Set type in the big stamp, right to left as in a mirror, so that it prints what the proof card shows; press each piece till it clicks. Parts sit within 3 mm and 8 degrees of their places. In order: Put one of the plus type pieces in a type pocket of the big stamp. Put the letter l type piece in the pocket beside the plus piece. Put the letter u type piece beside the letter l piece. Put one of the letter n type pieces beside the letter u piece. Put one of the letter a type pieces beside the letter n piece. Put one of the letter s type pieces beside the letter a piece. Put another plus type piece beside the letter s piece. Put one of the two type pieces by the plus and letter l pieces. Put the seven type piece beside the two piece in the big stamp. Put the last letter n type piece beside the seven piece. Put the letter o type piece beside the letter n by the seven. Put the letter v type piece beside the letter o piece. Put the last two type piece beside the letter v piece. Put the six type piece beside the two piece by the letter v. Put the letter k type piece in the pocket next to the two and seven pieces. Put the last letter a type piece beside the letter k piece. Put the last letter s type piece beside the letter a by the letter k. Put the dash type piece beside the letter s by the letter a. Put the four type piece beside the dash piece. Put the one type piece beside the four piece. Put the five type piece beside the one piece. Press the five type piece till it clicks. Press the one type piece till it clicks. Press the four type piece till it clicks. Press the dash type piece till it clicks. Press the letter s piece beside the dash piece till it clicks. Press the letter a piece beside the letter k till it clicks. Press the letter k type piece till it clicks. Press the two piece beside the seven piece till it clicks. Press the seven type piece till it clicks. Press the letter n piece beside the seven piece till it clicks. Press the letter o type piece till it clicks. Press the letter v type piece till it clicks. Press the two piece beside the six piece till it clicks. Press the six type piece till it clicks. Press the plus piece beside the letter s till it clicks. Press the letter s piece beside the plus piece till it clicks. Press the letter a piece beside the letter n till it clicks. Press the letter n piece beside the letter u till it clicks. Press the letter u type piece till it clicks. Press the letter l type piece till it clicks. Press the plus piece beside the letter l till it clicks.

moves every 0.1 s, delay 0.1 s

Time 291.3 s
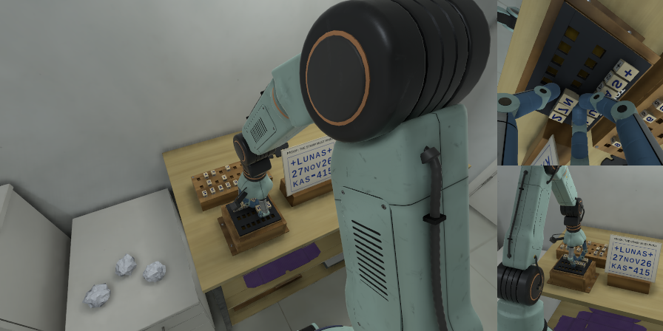C547 R505652348504600504456498590018t500464647i506503646m493503646e527523294

hold
hold
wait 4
R500494500
R500488501
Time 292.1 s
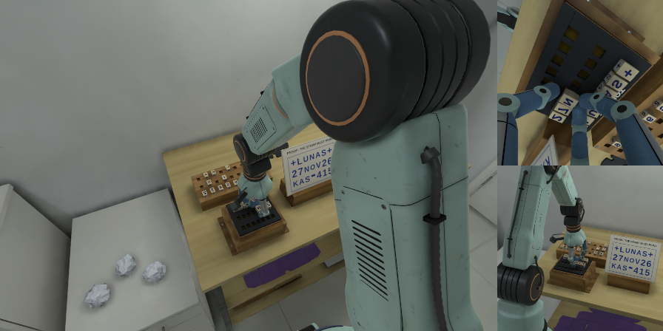C547 R505652348504600504456498590018t500464647i507503646m493503646e527523294

R500486507
R499488515501500501500
R496493529
R495498541500500501500
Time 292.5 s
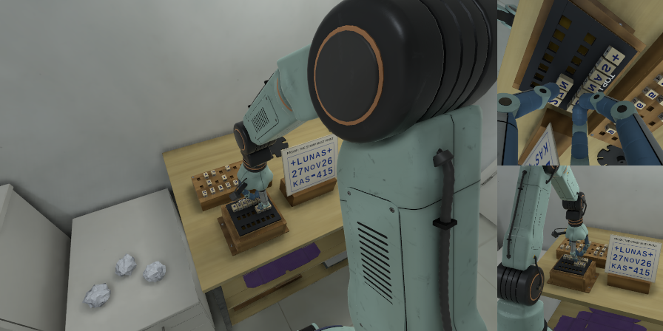C547 R505646353503600505456497590018t500464647i507503646m493504646e528522293

R494500548501501502500
R494500548
R494500547501500501500
R494500547501500501500
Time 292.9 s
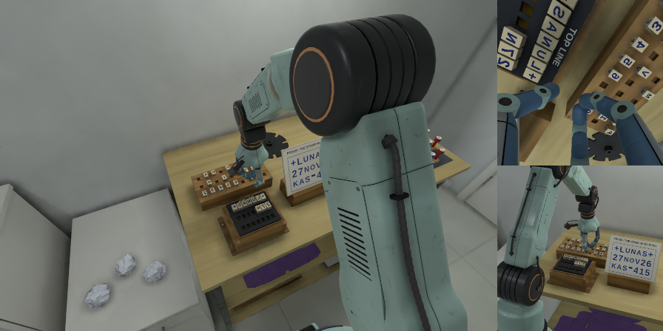C547 R501646376501600505457496590018t500464647i507503646m493504646e526532307

R494500547502501502500
R495501547
R495506546501500502500
R494512542501500502500
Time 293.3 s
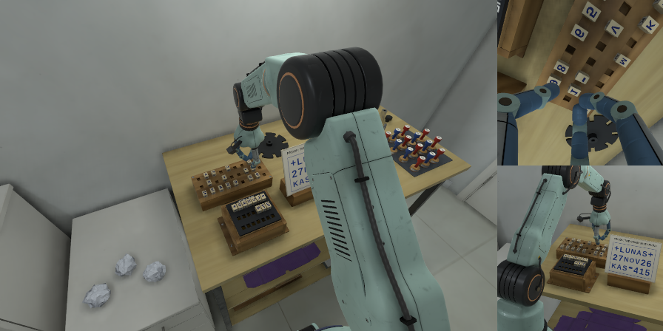C547 R499647394499600506458494590018t500464647i507503646m493504646e524541316

R496519531502501501500
R498524519502501501500
R499522509
R500516503
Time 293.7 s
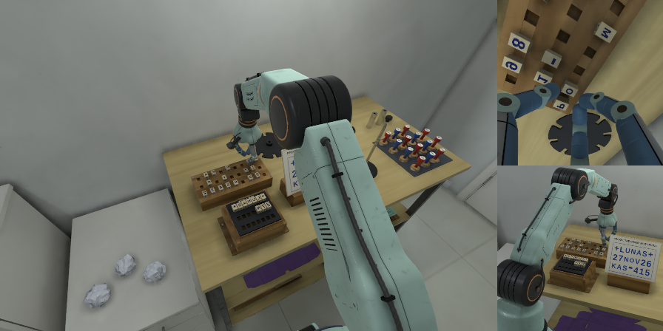C547 R497655406497600507459492591018t500464647i507503646m493504646e523555326

R500510500
R500507499
R500504499
hold
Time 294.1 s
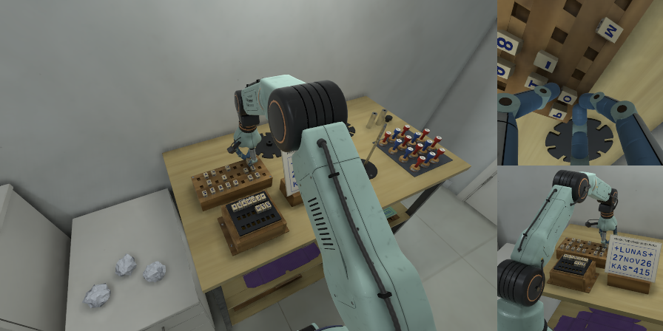C547 R497660406497600508459492591018t500465647i507503646m493504646e523557327

Rt500499499
R500500500
Rt500505500i497499500m503499500
R500500499t500503501m503499501
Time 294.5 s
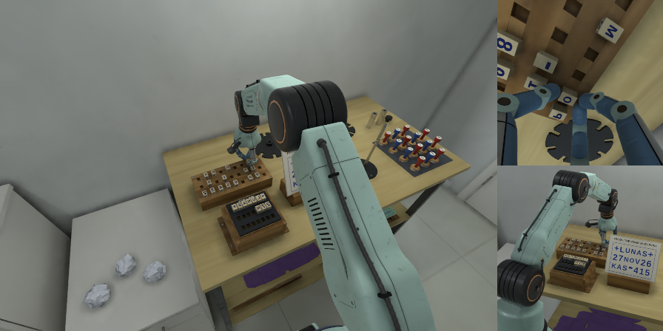C547 R497660406497600508459492591018t500465646i507503646m493504646e522557327

R501500497t500503500m504499500
Ri498499499m502500499
R500500500500499501500t500505499i493496496m507497496
Rt500508498i489494493m511494493
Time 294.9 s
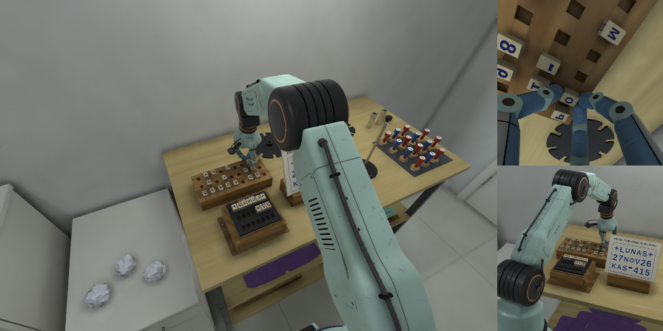C547 R498660406497600508458491591015t500468646i506503647m493503647e523557327

R500500500500500500500t500509497i487493492m513493492
R500497500
R500494500t500508498
R500490500
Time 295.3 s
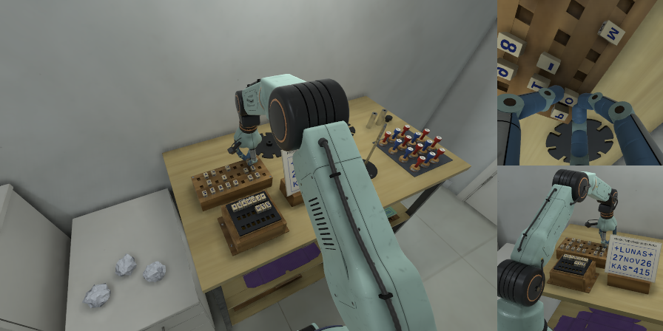C547 R498659406496600508458491590012t500470646i506502646m494502647e523556327

R500485498
R501478493
R501474486
R501476473
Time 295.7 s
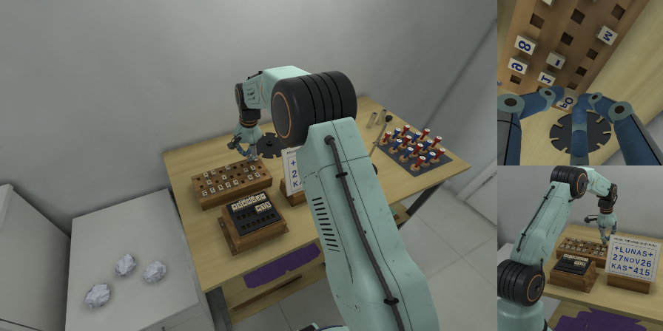C547 R498651403496600508458491590012t500470646i506502646m494502647e523552324

R502483461
R503491455
R503497453
R502500452
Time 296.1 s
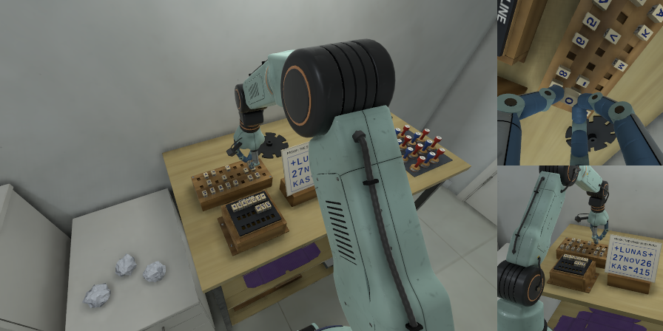C547 R499645384496600508458491590012t500470646i506502646m494502647e526534310

R503500452
R503500452
R503500453
R503500453499501500500
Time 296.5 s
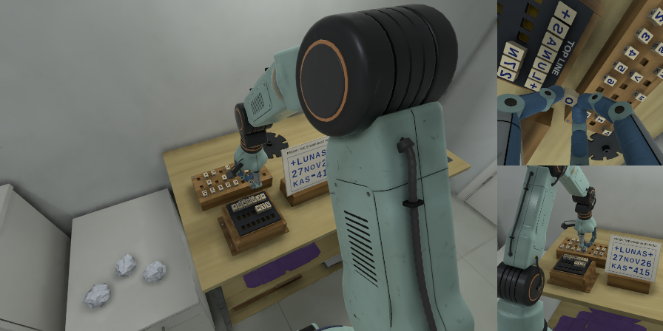C547 R501645362496600509458491590012t500470646i506502646m494502647e528524297

R502502455
R502507465
R501511478
R500510490498500500500
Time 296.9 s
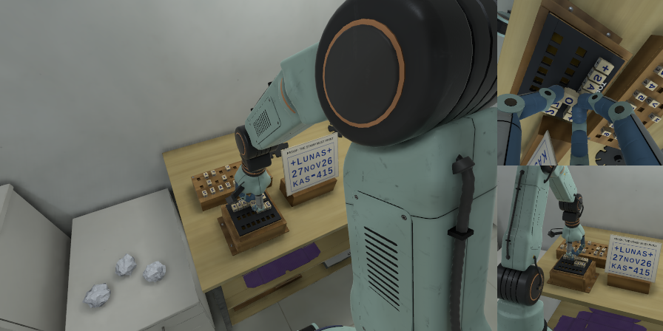C547 R502648347496600508459491591012t500470646i506502646m494502647e529520290

R500507497
R500504500
hold
hold
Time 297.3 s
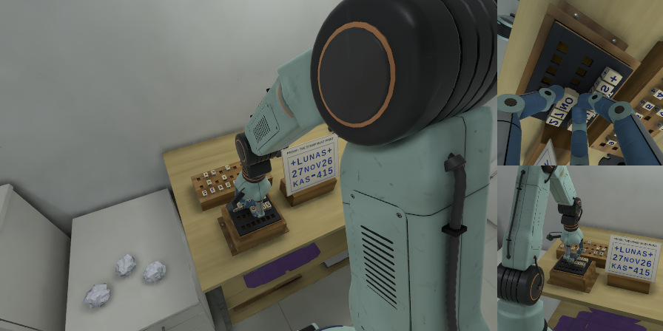C547 R502650346496600507459492591012t500470646i506502646m494502647e528521291

hold
R501501502498500499500
R501503503495500498500
R501504502
R500504501
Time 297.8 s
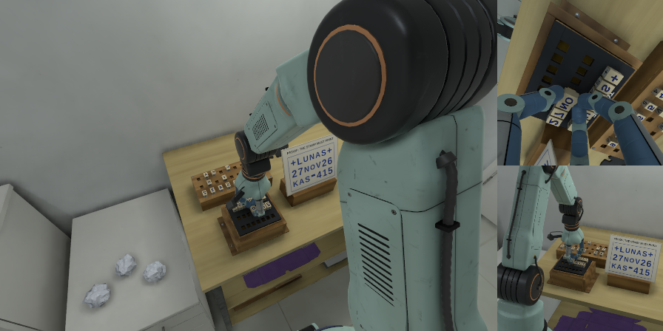C547 R502650347498600503459496591012t500470646i506502646m494502647e528522293

R500503500
R500503499
hold
hold
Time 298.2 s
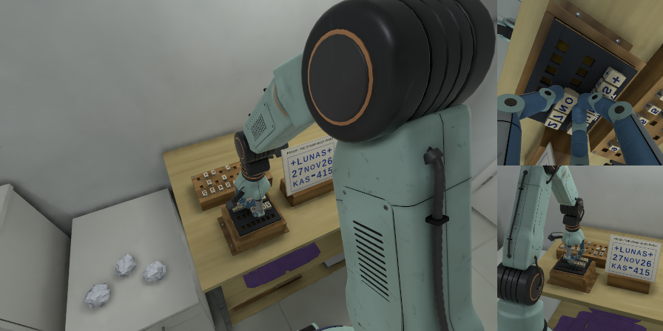C547 R502652347498600502459497591012t500470646i506502646m494502647e527523294

hold
Rt500494500i500501499m500501499
Rt500495500
Rt500495499
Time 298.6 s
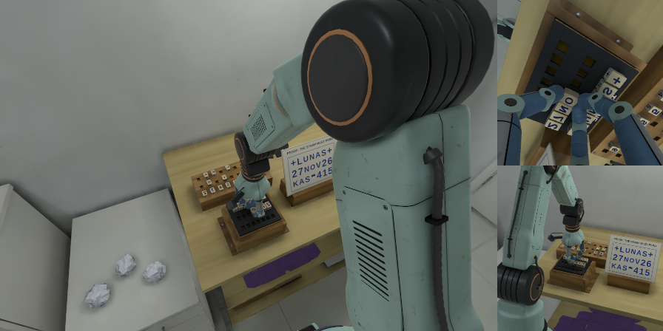C547 R502652347498600502459497591013t500469646i506502646m494502647e527523294

Rt500497500m502500499
Rt500499500m502500499
hold
hold
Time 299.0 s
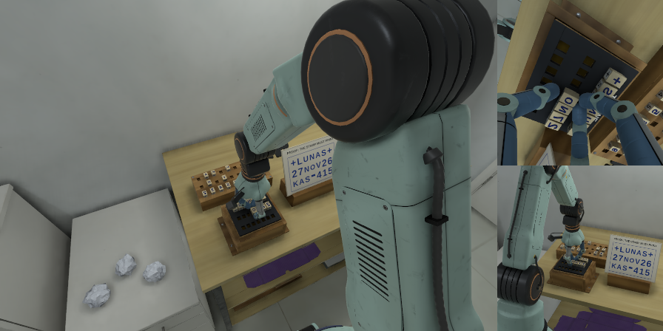C547 R502652347498600502459497591019t500464646i507503646m493503646e527523294

hold
hold
R500494500
R500488501
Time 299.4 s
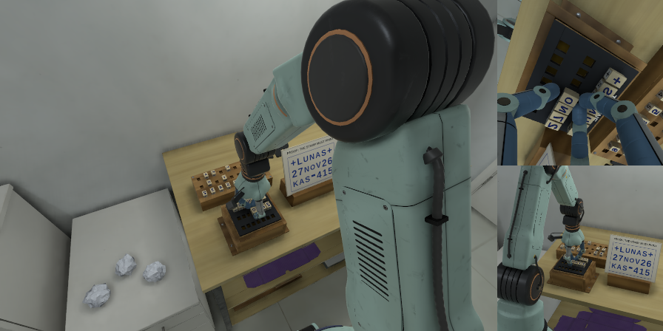C547 R502652347498600502459497591018t500464646i507503646m493503646e527523294

R497487506
R492489513501500500500
R483494525
R477498534501500500500
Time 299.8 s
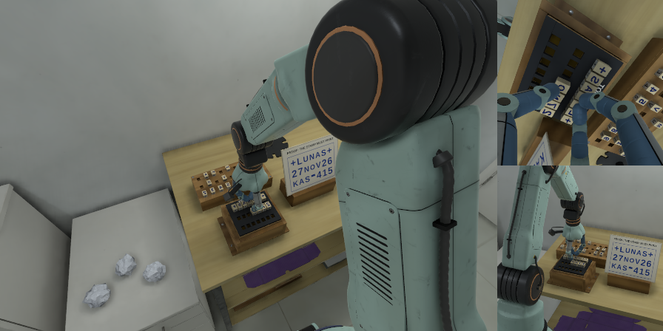C547 R498646353498600503459496591018t500464646i507503646m493503646e527523295

R475500538502500501500
R475500538
R475500538502500501500
R475501538
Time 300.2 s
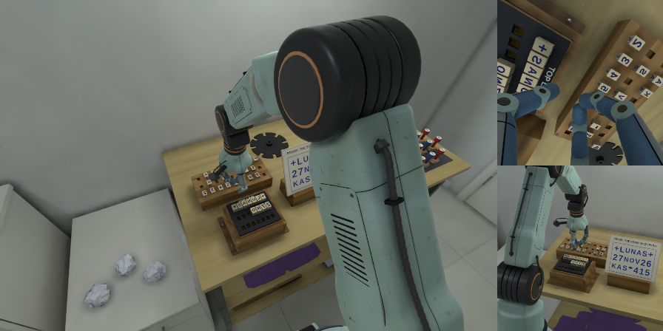C547 R487646369497600505459494591018t500464646i507503646m493503646e521531304

R475506538502500501500
R477512535
R483519526502499500500
R490524515502499501500
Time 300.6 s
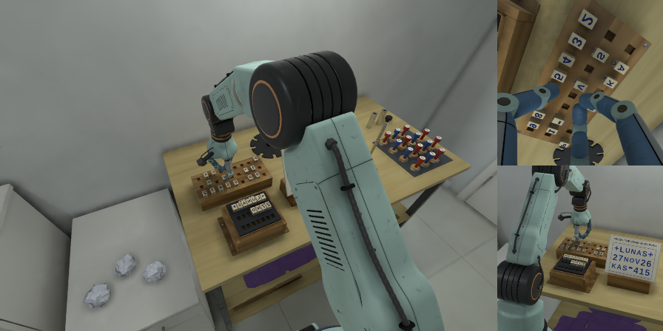C547 R478650383497600506459493591018t500464646i507503646m493503646e516541312

R495522506502500501500
R499517502
R500510500
R500507500
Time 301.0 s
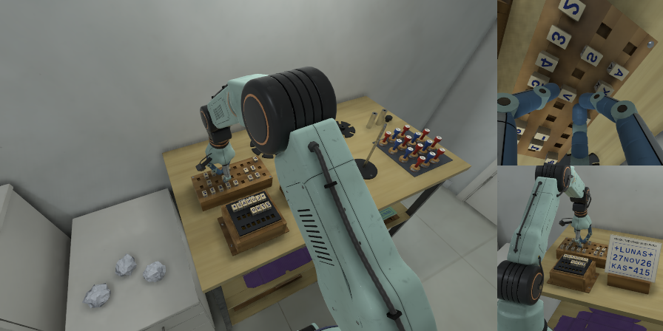C547 R476659386496600508459491591018t500464646i507503646m493503646e513548317

hold
hold
Rt500499501
hold
Rt500504501i497499501m503499501
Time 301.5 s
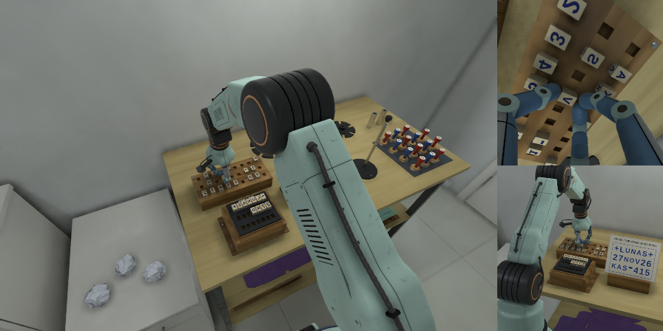C547 R476660386496600508458491591018t500465646i507503646m493503646e513548317

R501500499t500505500
R501500498t500505500
R501500499500499500500t500506500
Rt500503499i494497496m506497496
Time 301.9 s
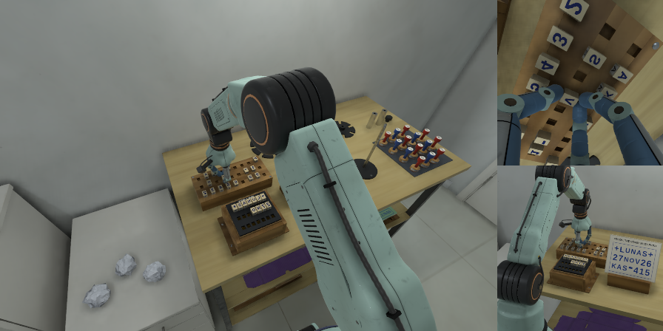C547 R476660385496600508458491590015t500469647i507503648m493503648e513548317

Rt500506497i489494493m510494493
Rt500509496i486492491m514492491
R500498500
R500495499
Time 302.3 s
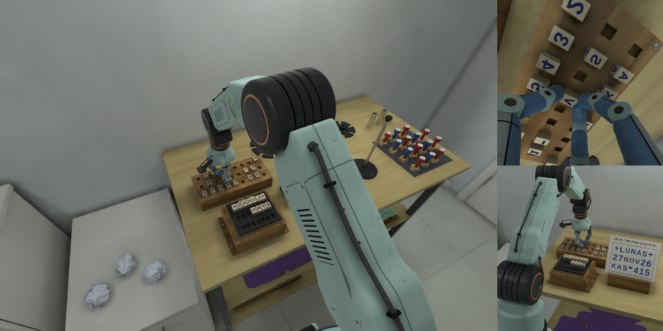C547 R476660385496600508458491590012t500470646i506502647m494502647e513548317

R500490499
R501485499i487494492
R503478495
R506473488
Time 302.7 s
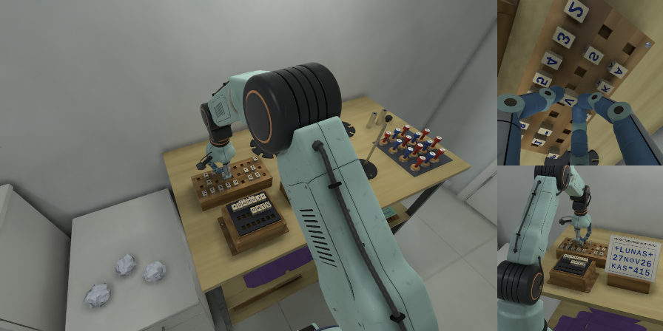C547 R477654385496600508458491590012t500470646i506502647m494502647e514546315

R512476477
R517483467499501500500
R520491462
R521497461
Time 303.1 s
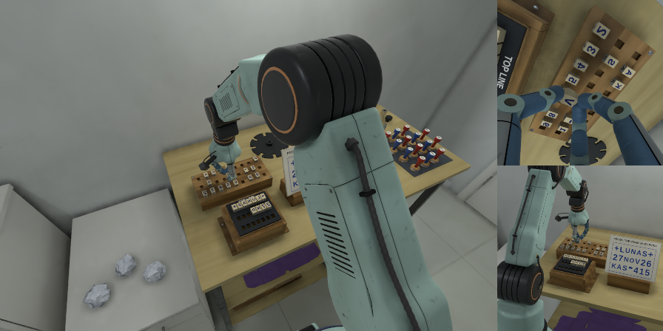C547 R483645374496600508459491591012t500470646i506502647m494502647e518535307

R521500461
R521500461
R521500461
R520502462
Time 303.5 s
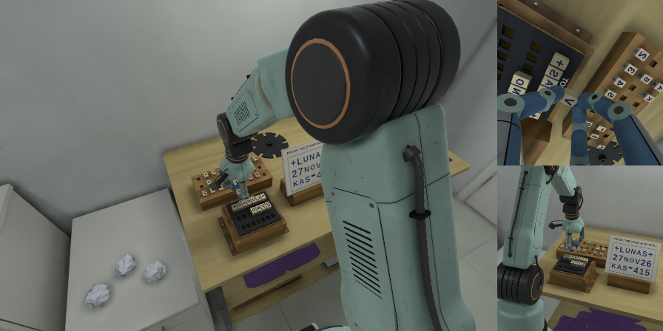C547 R493645354496600508459491591012t500470646i506502647m494502647e526523293

R515506470
R510511480
R505511491
R501507498
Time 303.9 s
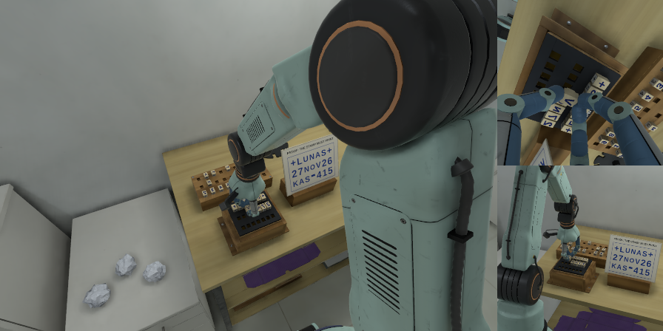C547 R498649345496600508459491591012t500470646i506502647m494502647e528520290

R500503500
R500501500
hold
hold
R500502501499500500500
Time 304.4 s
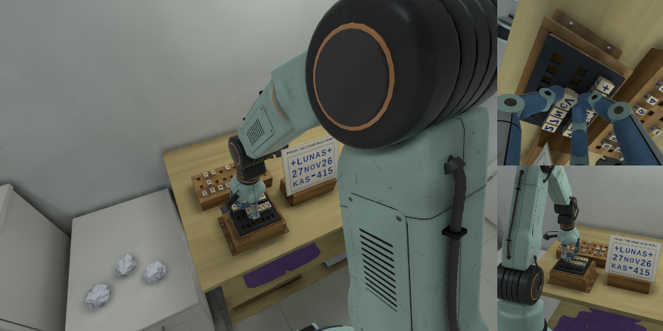C547 R498649345496600508459492591012t500470646i506502647m494502647e527521290

R500504501499499499500
R500504501
R500503500
R500503500
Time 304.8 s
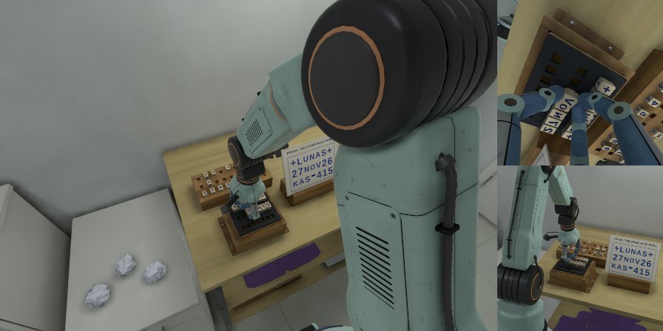C547 R498651345497600507458493590012t500470646i506502647m494502647e527521291

R500503500
hold
hold
hold
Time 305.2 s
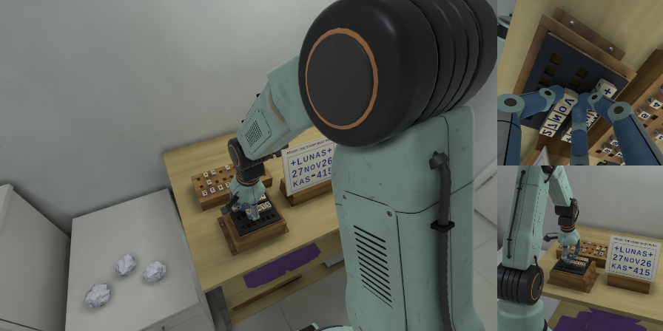C547 R498652345497600507458493590012t500470646i506502647m494502647e526522292

Rt500494500i501502500m499502500
Rt500495500
Rt500495500
Rt500497500i499501499m501501499
